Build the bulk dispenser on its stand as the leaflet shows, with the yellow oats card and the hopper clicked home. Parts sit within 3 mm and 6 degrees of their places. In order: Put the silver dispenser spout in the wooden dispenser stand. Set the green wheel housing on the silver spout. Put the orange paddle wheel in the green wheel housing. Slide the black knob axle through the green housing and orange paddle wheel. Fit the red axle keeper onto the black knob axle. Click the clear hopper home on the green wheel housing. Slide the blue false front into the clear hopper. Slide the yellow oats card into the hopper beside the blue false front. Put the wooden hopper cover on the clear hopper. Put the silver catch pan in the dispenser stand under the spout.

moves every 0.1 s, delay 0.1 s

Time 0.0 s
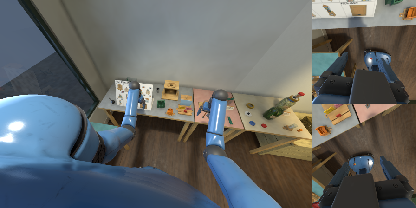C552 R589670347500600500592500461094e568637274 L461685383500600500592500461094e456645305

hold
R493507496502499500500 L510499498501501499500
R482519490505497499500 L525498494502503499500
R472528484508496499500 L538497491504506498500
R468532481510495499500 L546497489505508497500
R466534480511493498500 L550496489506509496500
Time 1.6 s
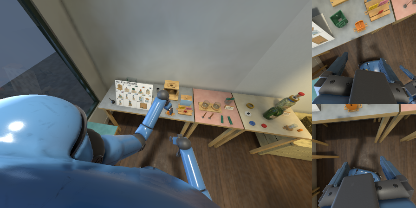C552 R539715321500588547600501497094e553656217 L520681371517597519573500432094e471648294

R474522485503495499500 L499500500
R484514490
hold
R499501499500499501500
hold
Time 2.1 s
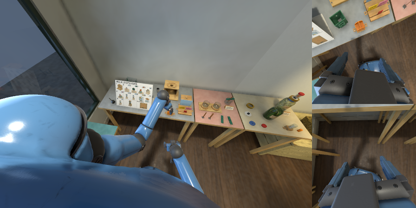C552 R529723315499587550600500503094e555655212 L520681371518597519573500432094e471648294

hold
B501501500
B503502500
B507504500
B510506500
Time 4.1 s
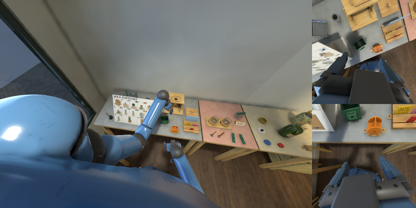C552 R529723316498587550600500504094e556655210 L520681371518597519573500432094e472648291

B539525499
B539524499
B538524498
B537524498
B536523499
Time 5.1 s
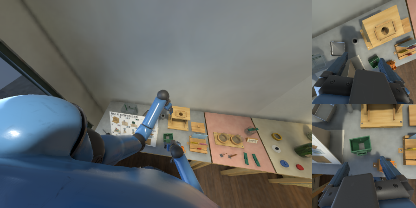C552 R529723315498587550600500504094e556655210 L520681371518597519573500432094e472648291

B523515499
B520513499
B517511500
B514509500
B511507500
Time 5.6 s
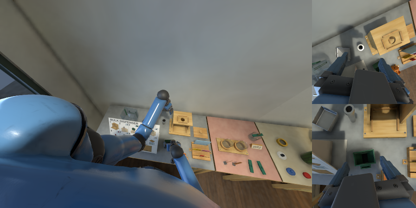C553 R529723315498587550600500504094e556655210 L520681370518597519573500432094e472648292

B507505499
B504502500
hold
hold
hold
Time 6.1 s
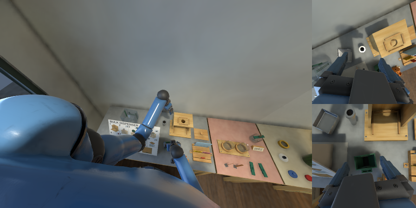C552 R529723315498587550600500504094e555655212 L520681370518597519573500432094e471648293

hold
hold
hold
hold
hold
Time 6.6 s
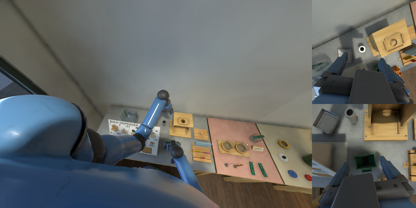C552 R529723315498587550600500504094e555655212 L520681371518597519573500432094e471648293

hold
hold
hold
L500515501500500500476
L500532501
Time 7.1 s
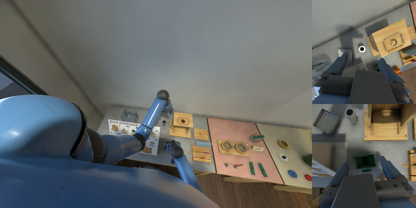C552 R529723315498587550600500504094e555655212 L520682371518597519573500432094e471649294

L500544501
L500548502
L500551502
L500551502
L500550502
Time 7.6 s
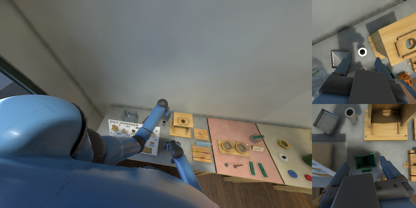C552 R529723315498587550600500504094e555655212 L520708372517597518573500432070e470650292

L500547502
L500538501
L501527501
L501514500
L500504499
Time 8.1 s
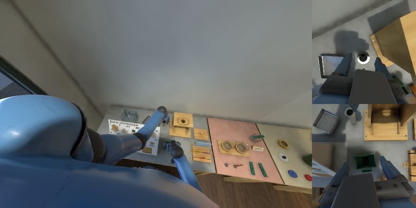C552 R529723315498587550600500504094e555655212 L520729372518597519573500432070e472648295

hold
hold
hold
L500509500
L500518500
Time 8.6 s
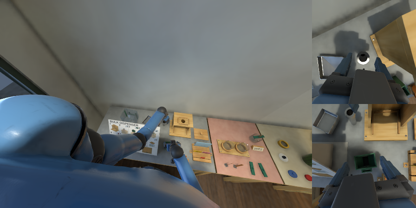C552 R529723315498587550600500504094e555655212 L520729373518597519573500432070e472648295

L500518500
L500514500
L500507500
hold
hold
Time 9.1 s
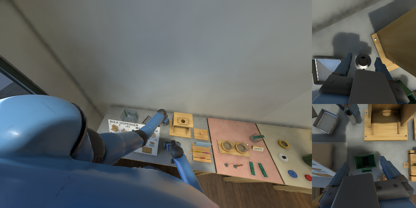C552 R529723315498587550600500504094e555655212 L520737372518597519573500432070e474646298

L499500499500500500472
hold
L500500500
hold
hold
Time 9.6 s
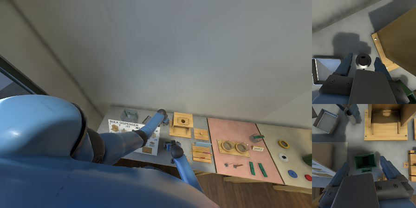C552 R529723315498587550600500504094e555655212 L520737372518597519573500432060e474646298

hold
hold
hold
L500500500500500500495
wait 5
L500487500500501500500
L500473500
L501461500500501501500
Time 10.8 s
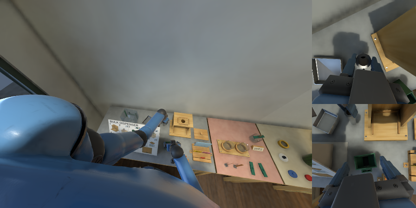C552 R529723315498587550600500504094e555655212 L520735372518597519573500431046e473647297

L502454498
L504450497
L505450497499500500500
L509451496499499501500
L513453494499497501500
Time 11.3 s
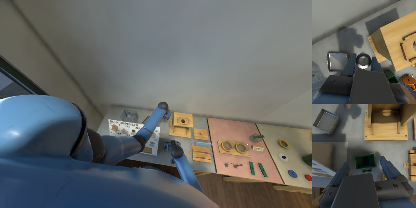C552 R529723316498587550600500504094e555655212 L522710372517597518572500431046e471649292

L520456491499496500500
L527461488500495500500
L535471486500493500500
L542482485500492500500
L546493486500491500500
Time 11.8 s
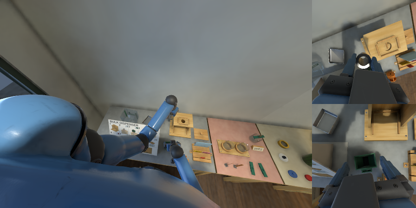C552 R529723315498587550600500504094e555655212 L534688366515597519578500438046e477647293

L547501489501491499500
L542504494501492499500
L535505498501493499500
L521507500500496499500
L509509500500498499500
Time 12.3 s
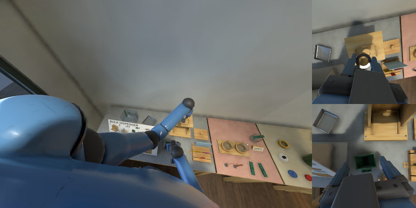C552 R529723315498587550600500504094e555655212 L557688361512597523587501451046e491641295

L502506500
hold
hold
hold
hold
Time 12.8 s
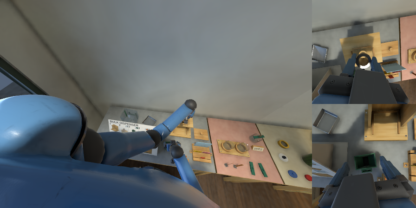C552 R529723315498587550600500504094e555655212 L560690361512597523588500453046e492640296

L500509500
L500518500
L499523500
L499525500
L500523500
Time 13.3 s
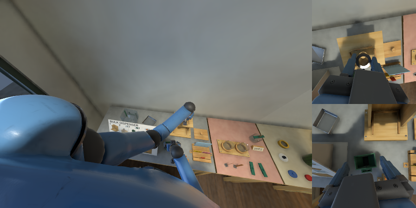C552 R529723315498587550600500504094e555655212 L560699361512597523588500453046e492640296

L500518500
L500515500
L500513499
L500507499
hold
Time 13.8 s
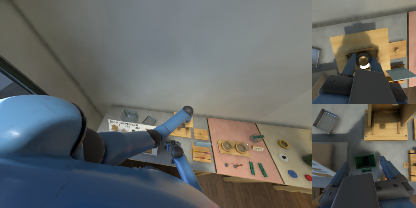C552 R529723315498587550600500504094e555655212 L560708361512597523588500453046e492640296

hold
L500500500500500500510
hold
hold
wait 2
L500500500
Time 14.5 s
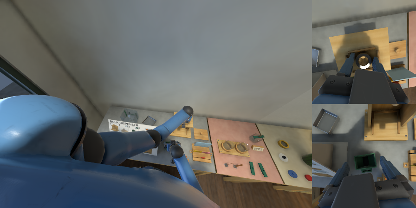C552 R529723315498587550600500504094e555655212 L560708361512597523588500453056e493640296

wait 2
R500502503 L499486500500500500506
R500505506500501500500 L495473500501500500500
R499503505 L479473498502499499500
R499501501 L461481496502498499500
L450488496503498499500
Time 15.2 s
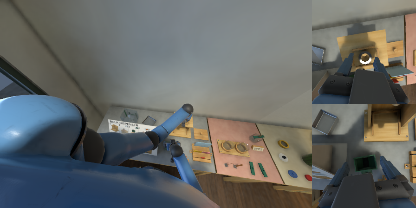C552 R529725317498587550600501503094e554656214 L556700361513596525588500453062e488643293

L447492496503498499500
L447495496503498499500
L448496496503498499500
R501500500 L448496496503498499500
L448496496503498499500
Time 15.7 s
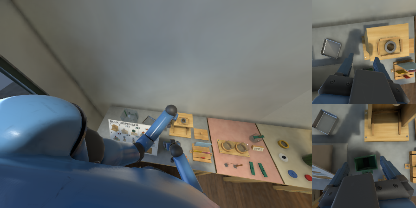C552 R529725317498587550600500503094e555656214 L528695359514594530590500456062e469653281

L448496496503498499500
L448496496503498499500
L449496496503498499500
L452496497503498499500
L460496497503498499500
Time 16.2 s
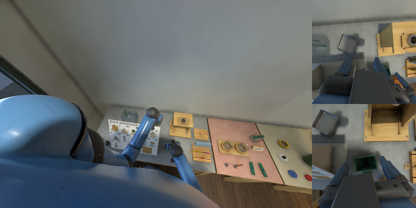C552 R529725317498587550600500503094e555656214 L499693356516592536591500459062e455656266

L470498497
L484499499
hold
hold
L500501500
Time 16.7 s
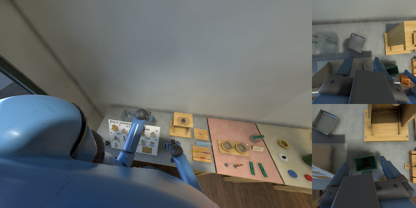C552 R529725317498587550600500503094e555656214 L486691356516591539592500461062e452656259

hold
R500505500
R500515500500500499500 L500499500
R500522501
R500524500
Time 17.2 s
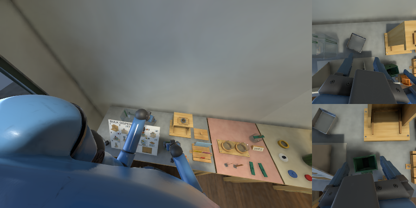C552 R529728317499587550600500503094e554656215 L486692356516591539592500461062e452656259

R500522499
R500517500
R500510500
hold
hold
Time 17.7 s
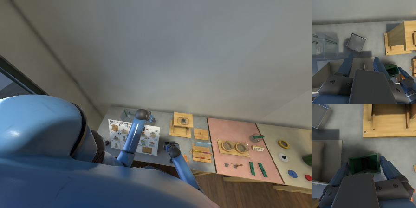C552 R529738317499587550600499503094e553656218 L486691355516591539592500461062e452656259

R500500500500501500486
hold
R500500500
hold
hold
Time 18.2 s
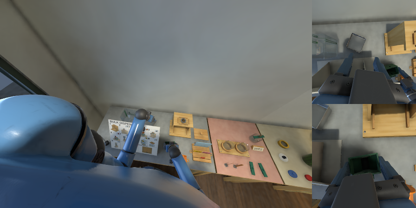C552 R529738317499587550600499502086e553656219 L486691356516591539592500461062e452656259

hold
R502487500499501500492
R504473502499503500500
R509463507499504500500
R514458511498505500500
R518456515498505500500
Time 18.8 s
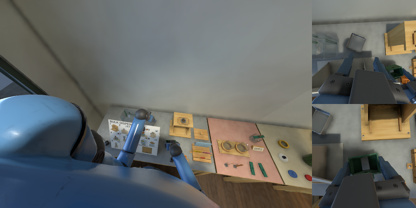C552 R531728319501587549600500499085e554656216 L486691356516591539592500461062e452656259

R519457518499505499500
R519457520500505499500
R519459521500504500500
R520461524500503500500
R520463527500503499500
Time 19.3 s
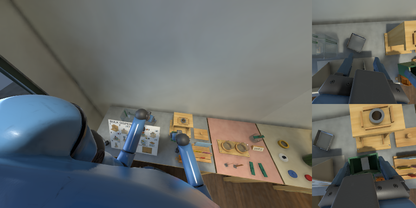C552 R541705328505588547599500490085e552656222 L486691355516591539592500461062e452656259

R519466532500503499500
R519471535501503500500
R519478539
R519485542502501500500
R518493539503500500500
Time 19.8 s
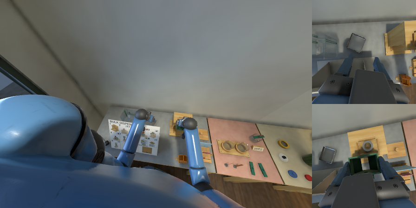C552 R552688346508588547599499485085e551654241 L486691355516591539592500461062e452656259

R515500532
R509505519
R504508508
R501506501501499500500
hold
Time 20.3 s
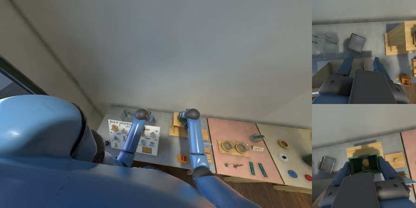C552 R559689361508587549599500485085e553650253 L486692355516591539592500461062e452656258

R499500499
hold
hold
hold
R500505500500501500500
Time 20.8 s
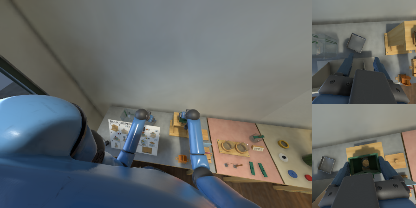C552 R559689361507586550599500486085e553650253 L486691355516591539592500461062e452656259

R500510500
R500511500
R500509500
R501508499
R500507499
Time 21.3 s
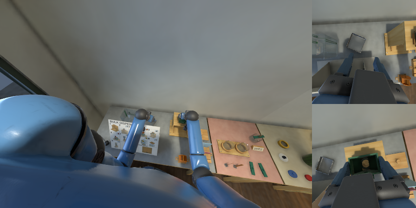C552 R559694361508587550599500485085e553650253 L486691356516591539592500461062e452656259

R499505499
hold
hold
R500501500500500500510
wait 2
L500500500
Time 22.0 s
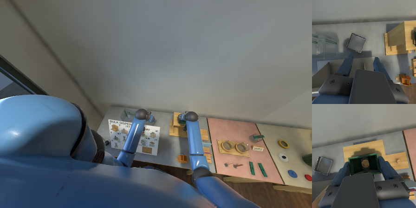C552 R559696361508586550599499485085e553650252 L486691356516591539592500461062e452656259

hold
hold
hold
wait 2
R500485500
R500472498500500500460
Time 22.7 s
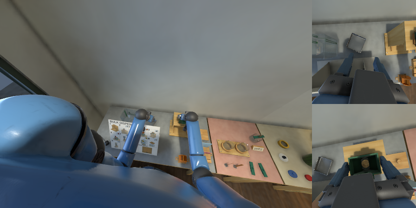C552 R559696361508586550599499485094e553650252 L486692355516591539592500461062e452656259

R499472491498500500460
R497481480496500501460
R496499467495500501500
R496517456495500501460
R496526452495499501460
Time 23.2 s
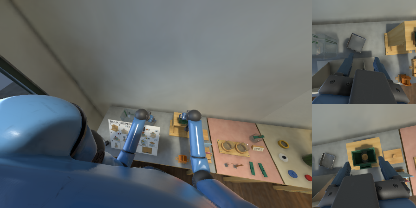C552 R558686352507589546599500485078e553652248 L486692355516591539592500461062e452656258

R496528453495499501460
R497530454495500501472
R497531455495500500500
R498531455495500500500
R498531456495500501500
